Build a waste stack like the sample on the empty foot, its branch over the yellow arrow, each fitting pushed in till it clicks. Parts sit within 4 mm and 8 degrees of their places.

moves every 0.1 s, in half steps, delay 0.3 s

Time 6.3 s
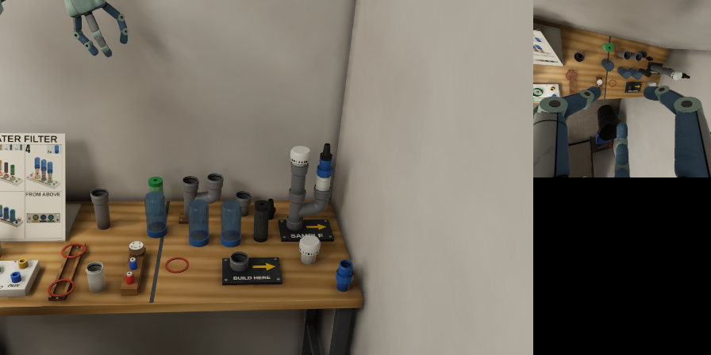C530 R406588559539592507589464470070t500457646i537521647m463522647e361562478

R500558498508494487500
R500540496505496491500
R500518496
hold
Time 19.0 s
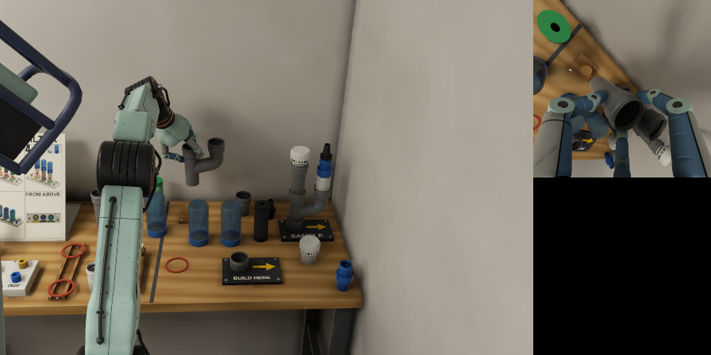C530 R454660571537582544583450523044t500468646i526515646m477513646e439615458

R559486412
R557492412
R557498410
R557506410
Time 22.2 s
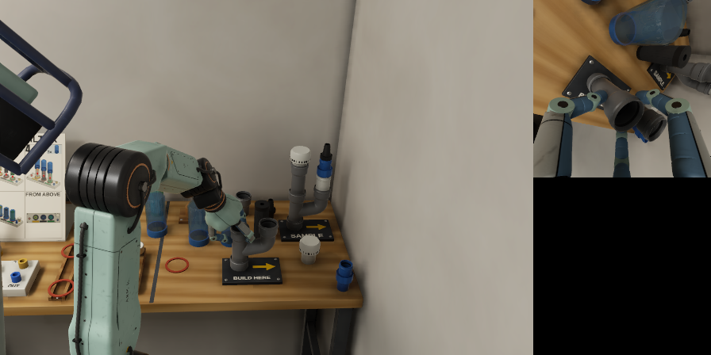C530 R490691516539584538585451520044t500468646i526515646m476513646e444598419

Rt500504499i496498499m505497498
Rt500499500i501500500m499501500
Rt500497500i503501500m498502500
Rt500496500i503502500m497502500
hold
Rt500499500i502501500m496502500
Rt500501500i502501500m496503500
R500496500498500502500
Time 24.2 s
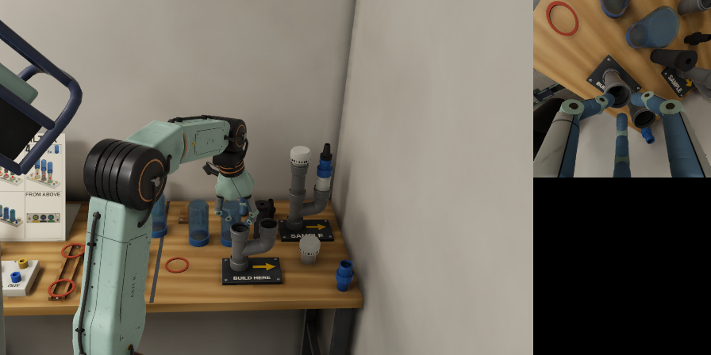C530 R490678516514598515593482532029t500479647i520512646m480511647e447600428

R502506500491500509500t500503498i496498498m504498498
R500506502491498509500t500510496i489493494m512493494
R500508502491498507500t500500501i499499500m500500501
R502508500493500507500t500497502i502501502m497501502
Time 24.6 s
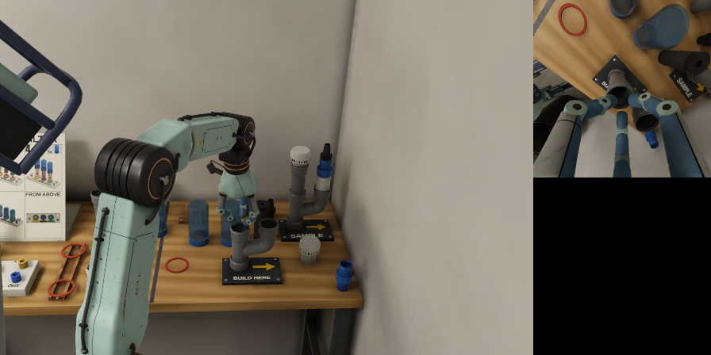C530 R490679516507599507594491534020t500483646i516509646m485509647e450602433

R502508500495500507500
R500510500497498504500
R500516500
R500520500
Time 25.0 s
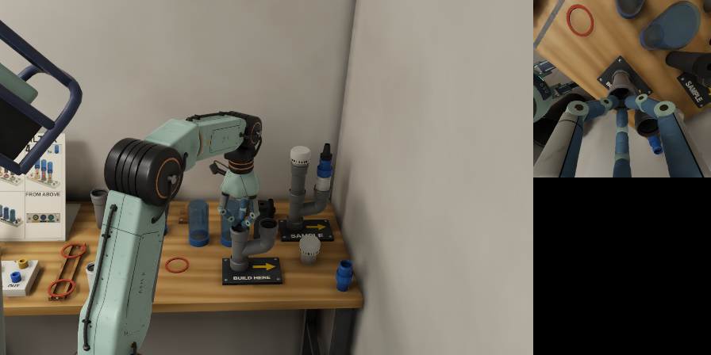C530 R490680516501600501594498535015t500484646i513507646m487507646e452604438

R500524500
R500530500m499501501
R500538500m497502502
R500540500t500496502i505504503m494504503
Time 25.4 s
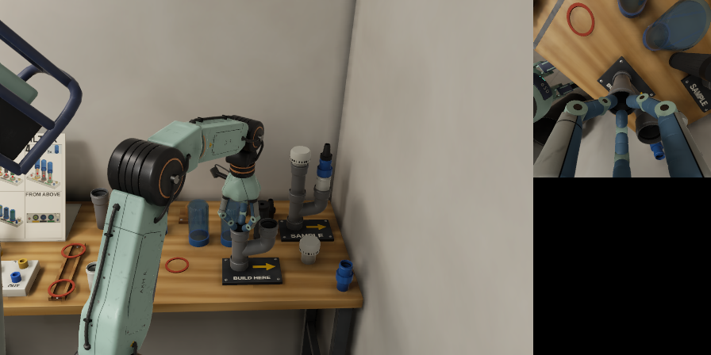C530 R490683516500600500593500536015t500484646i513507646m487507646e453605439

R500538498t500494503i508506505m491506505
Rt500492503i510507506m488508506
Rt500490504i512509507m486509507
Rt500489504i514510507m484510508
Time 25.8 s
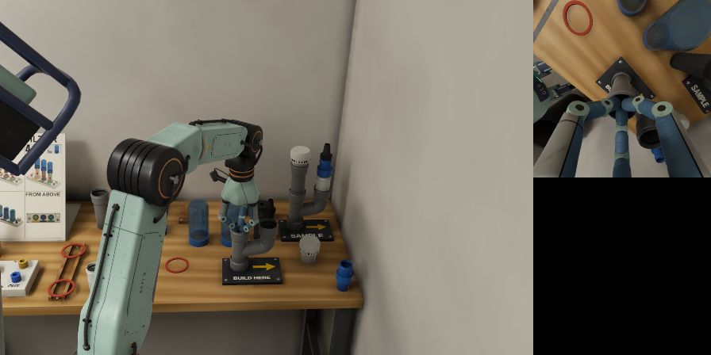C530 R490686516501600501593499536002t500489644i507503642m494503642e453605439

R500532500t500482504i520514507m478514508
R500520500t500467503i534522505m464522506
R500504500t500456502i544528504m454528504
R500476500t500452502i549530502m449530502
R496458499498498500500t500456503i547530501m451530500
R479456495503486496500t500491501i519511499m480512499
R458464487509476491500t500514502i490493501m511493501
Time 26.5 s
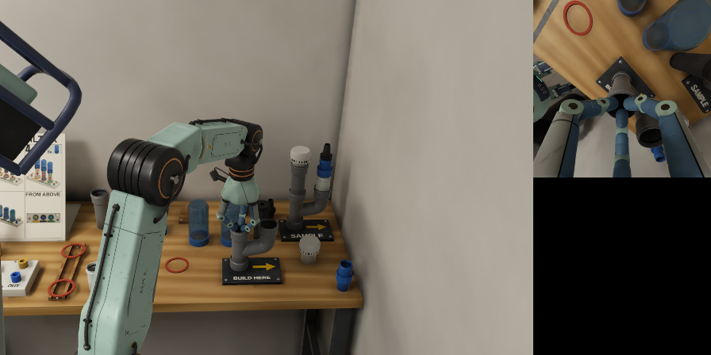C530 R490685516501600501593499536017t500482641i514507642m487508642e453605439

R437484480511472491500t500519501i480487502m521487502
R427500479511468491500t500513500i483489501m518489501
R423506477511468493500i490494500m510494500
R423508477511468495500
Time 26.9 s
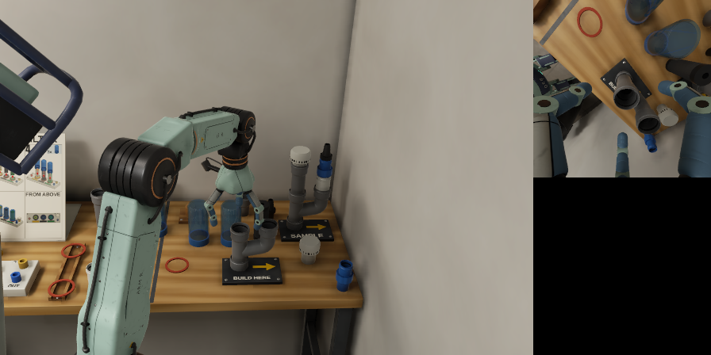C530 R486676514504600504589495545100t500448646i552531645m447531645e450602433

R420510476511468495500
R420512476511468493500m501499500
R422512475511470493500
R425512477511470495500
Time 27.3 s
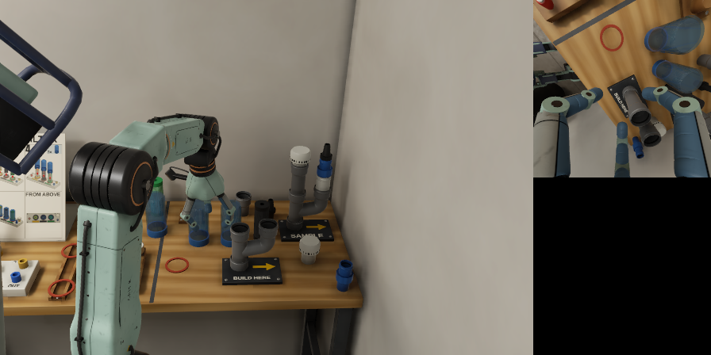C530 R469677510508599514575485564064t500461646i535520647m465520646e444598419

R425512477511468495500
R425512477511468495500
R423512477511468495500
R422512475511468495500
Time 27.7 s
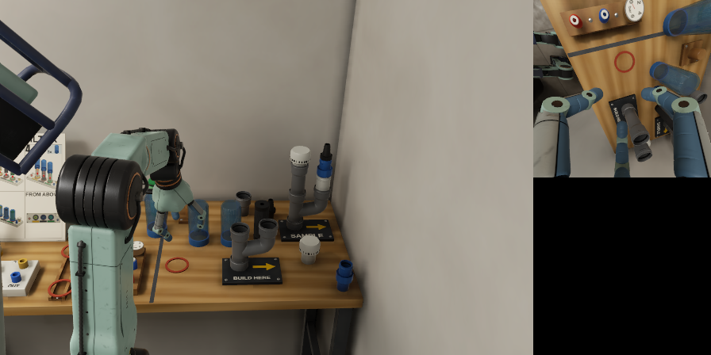C530 R452680505510596525557474578063t500461646i534520647m466520646e444596406

R422514475511468495500
R425514477511468495500
R427514479511468495500
R425516477511468495500
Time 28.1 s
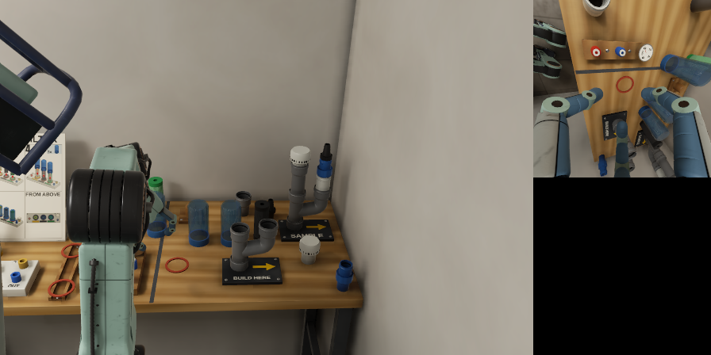C530 R435682500508593535535464587063t500461646i534520647m466520646e449597398

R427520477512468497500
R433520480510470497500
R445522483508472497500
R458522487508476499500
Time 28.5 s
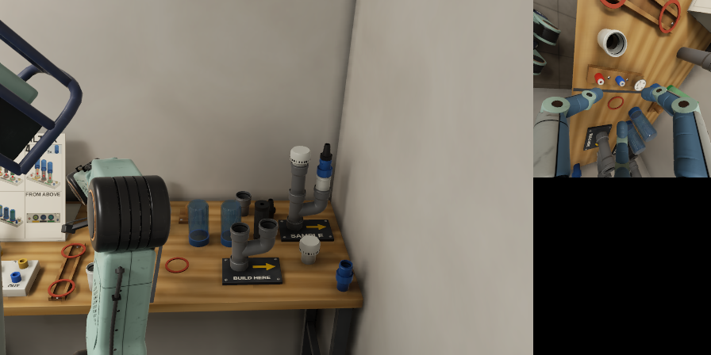C530 R418685496503589545511455589063t500461646i534520647m466520646e456598397

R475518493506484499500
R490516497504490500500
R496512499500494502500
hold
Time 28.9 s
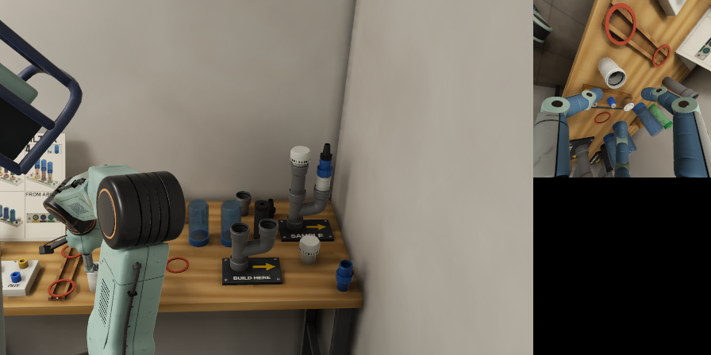C530 R405690492495586551492449585063t500461646i534520647m466520646e459598401

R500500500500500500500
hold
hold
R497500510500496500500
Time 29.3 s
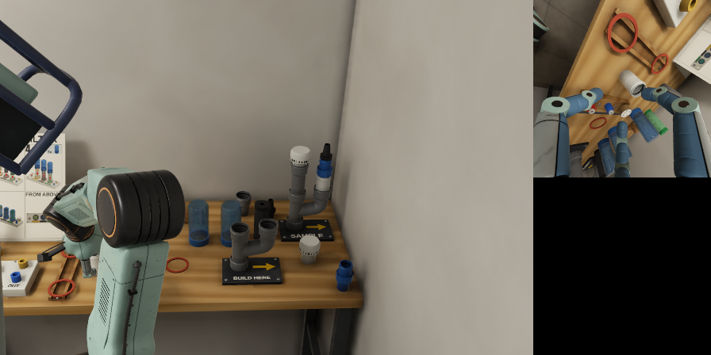C530 R404692492492585552488448584063t500461646i534520647m466520646e459598401

R495500523500492500500
R493500537502486500500
R490502546502482502500
R488502550502482502500
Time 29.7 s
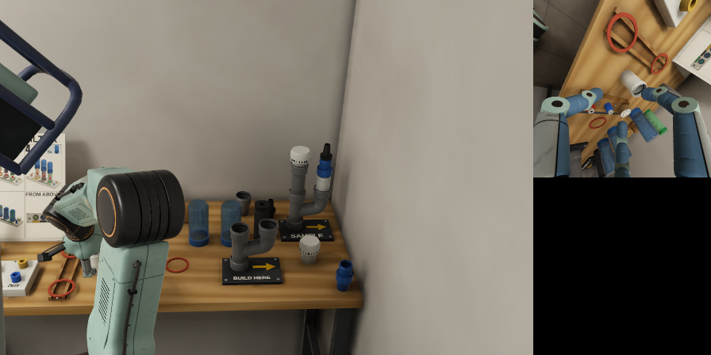C530 R404692492492585552487447584063t500461646i534520647m466520646e458598402

R488502548502484500500
R490500535502488500500
R495500525502492502500
hold
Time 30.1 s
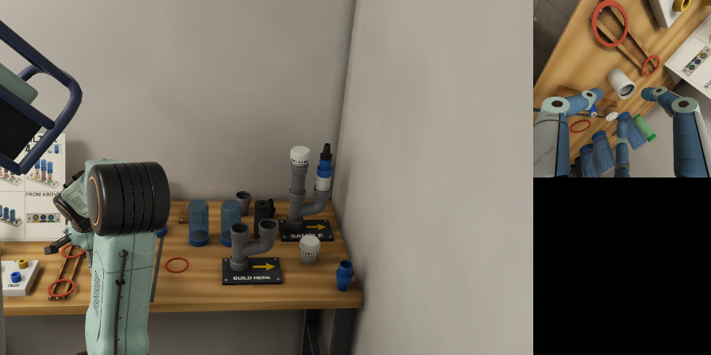C530 R401692502485584551477446581063t500461646i534520647m466520646e453597407

R500500504500498500500
R500500500
hold
hold
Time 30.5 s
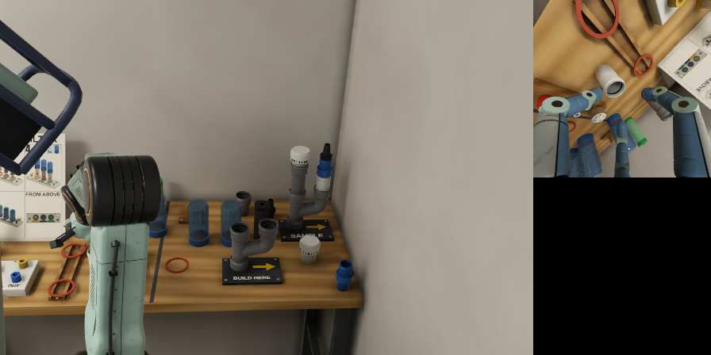C530 R400692507482584551472446579063t500461646i534520647m466520646e450597411

hold
R499514504
R495530509
R497544506
R498550502
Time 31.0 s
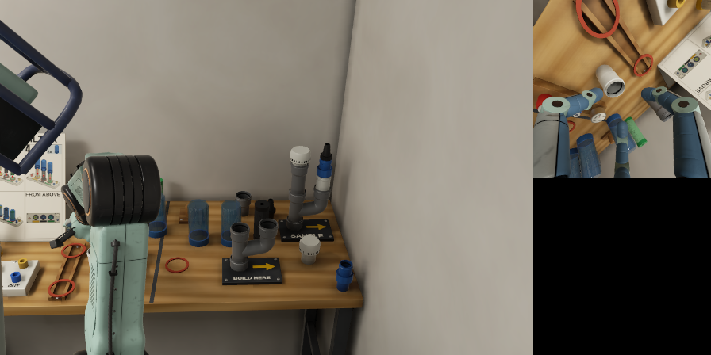C530 R400692507482584551471446579063t500461646i534520647m466520646e450597411

R500544500
R500534500
R500518500
hold
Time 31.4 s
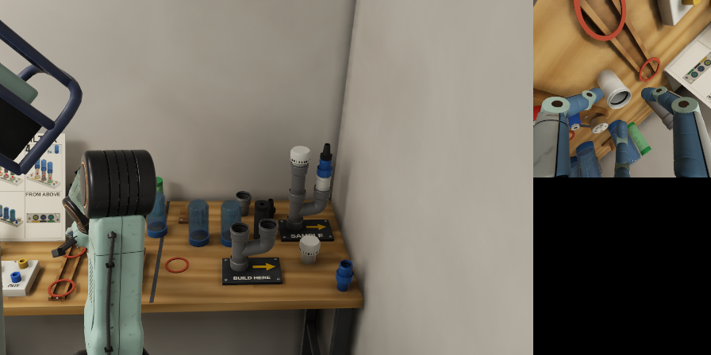C530 R399701509482584551471446579063t500461646i534520647m466520646e447598417

hold
hold
Rt500504500i496497500m504498500
hold
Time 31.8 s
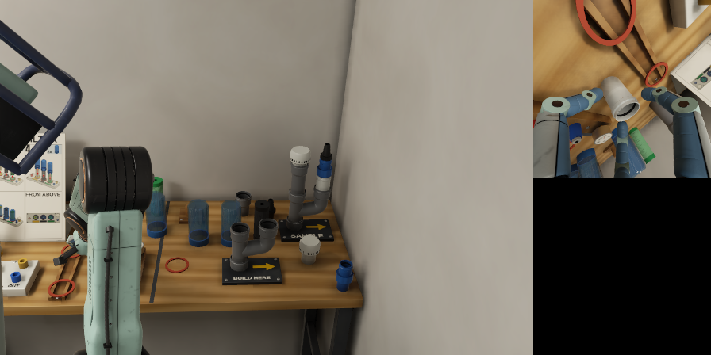C530 R399706509481584551471446579063t500461646i534520647m466520646e445598420

Rt500504500i496497500m504498500
Rt500504500i495498500m504498500
Rt500504500i495498500m504498500
Rt500504500i495498500m504497500
Rt500504500i496497500m504497500
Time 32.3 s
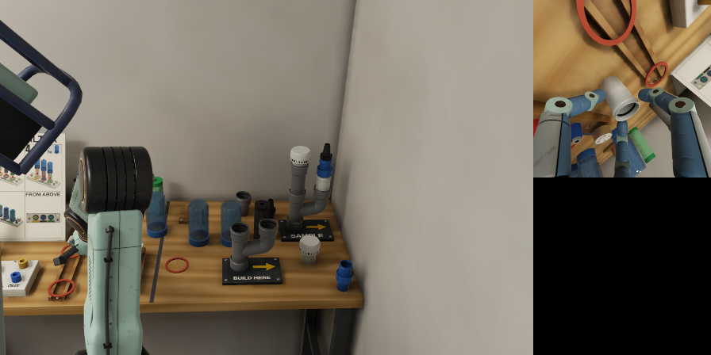C530 R399706509481584551471446579054t500465646i530517647m470518646e445598420

Rt500504500i496497500m504497500
Rt500504500i496497500m504498500
Rt500504500i495497500m504498500
Rt500499500i499500500m501500500
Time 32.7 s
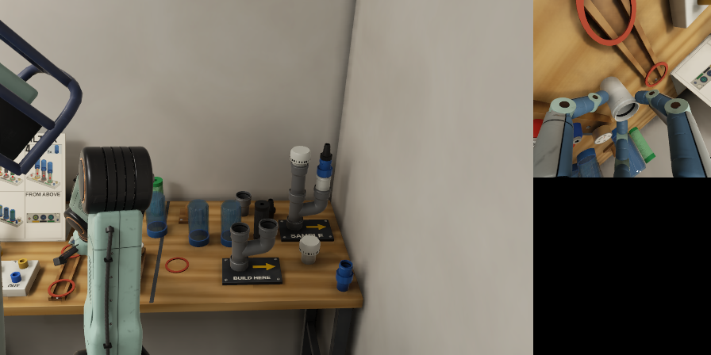C530 R399706509481584551471446579043t500470646i525514647m474515646e445598420

Rt500503499i494497498m506497498
Rt500508497i488494495m512494495
Rt500511496i485491493m515492493
R500492500
R500478500500502500500
R500456500500508498500i486494494m513494495
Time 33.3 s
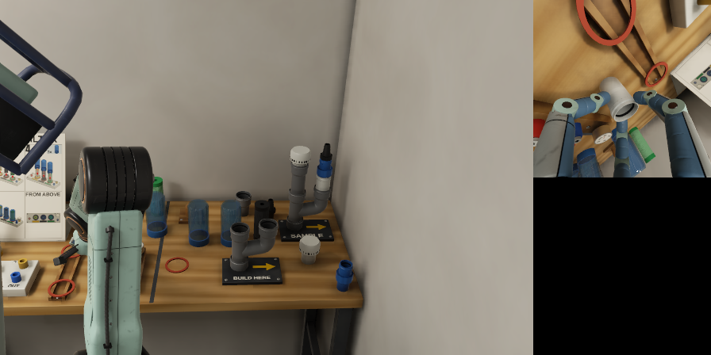C530 R399706509481584551471446579038t500473646i523513647m476513647e445598420

R498434500500514496500
R506418501498520496500i485495494
R524412501498526496500
R549418504498528496500
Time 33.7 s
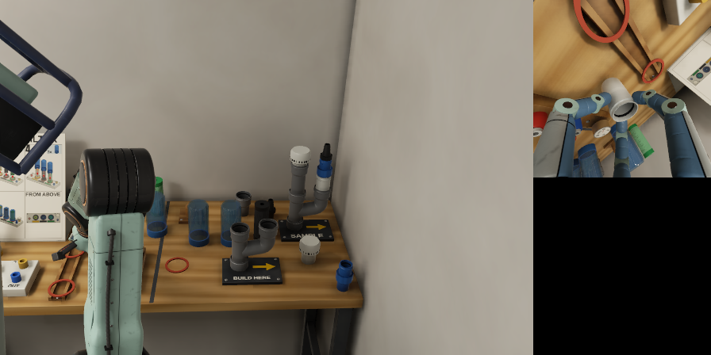C530 R399701509483584551473446580036t500474646i523511646m477512646e447598417

R575434507498526496500
R594452508498524498500
R602462509498524500500
R604472507498522500500
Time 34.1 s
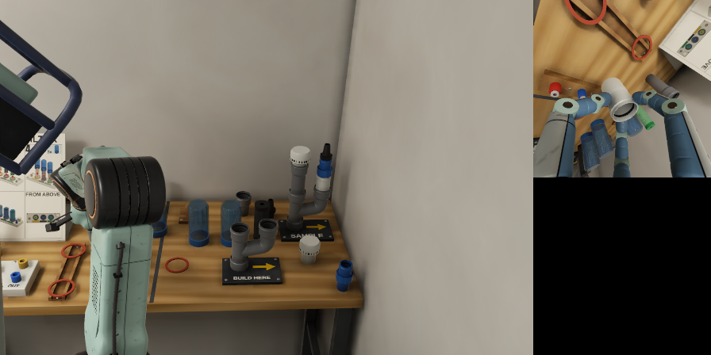C530 R405682509495585552487448584036t500474646i522512646m477512646e452597409

R606478509500520500500
R606482509500520500500
R610482508500520498500
R608482509498520498500
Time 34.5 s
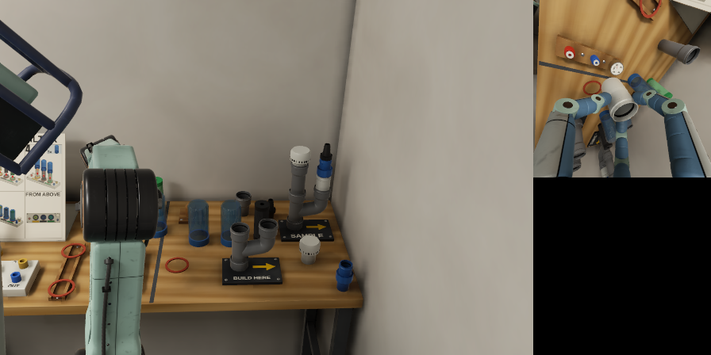C530 R427674510504586550502450586036t500474646i522512646m477512646e451597400

R608482509498520500500
R610482510500520500500
R610484508500520500500
R608484509498520500500
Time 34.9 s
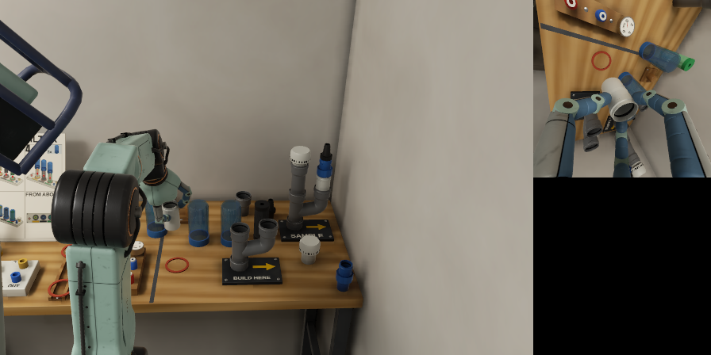C530 R450669512510587549514450586036t500474646i522512646m477512646e444596397

R610484508498520500500
R610484508500520498500
R608488509500520498500
R602492507498520500500
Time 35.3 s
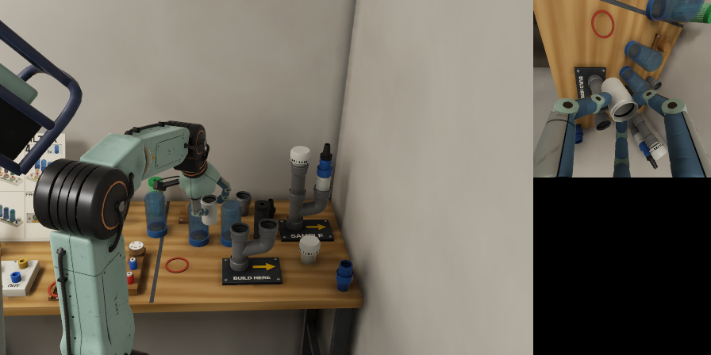C530 R473665514516588546527452583036t500474646i522512646m477512646e439596404

R592498507498518500500
R567506506500514500500i485495494m514495495
R539514503502510500500
R520514499
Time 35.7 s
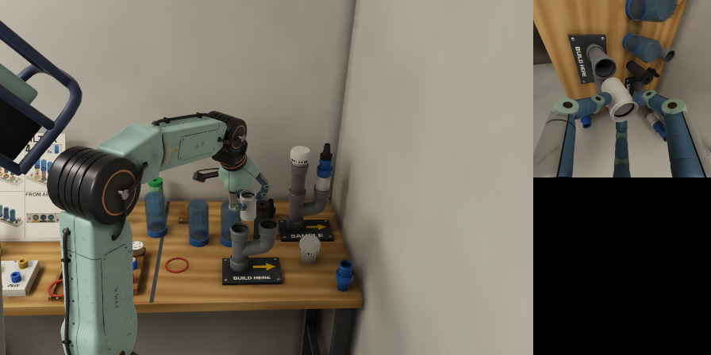C530 R497663515521588542540453579036t500474646i522512646m477512646e440597415

hold
R500502500500502498500
hold
hold
